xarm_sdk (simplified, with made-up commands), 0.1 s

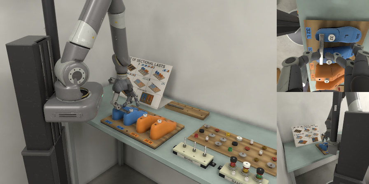R 247 272 105, 0 -1 -100, 67 74 -1, 10, tips 0 -19 158, 30 95 176, 0 15 160, -30 94 176. Base. Camera 346 -962 709, -1 92 -38, 100 1 1
arm.set_servo_cartesian([247.3, 271.6, 104.9, -179.7, 0.5, 137.8])
arm.set_gripper_position(55)
arm.move_thumb(0.0, -18.5, 158.0)
arm.move_index(30.3, 94.8, 176.1)
arm.move_middle(0.0, 14.6, 160.3)
arm.move_ring(-30.3, 94.0, 176.0)
base.move(0.0, 0.0, 0.0)

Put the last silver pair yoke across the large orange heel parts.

arm.set_servo_cartesian([274.4, 278.2, 117.8, -179.7, 0.5, 127.3])
arm.set_gripper_position(86)
arm.move_thumb(0.0, -21.0, 158.0)
arm.move_index(30.3, 112.8, 166.1)
arm.move_middle(0.0, 18.6, 160.3)
arm.move_ring(-30.3, 109.0, 168.0)
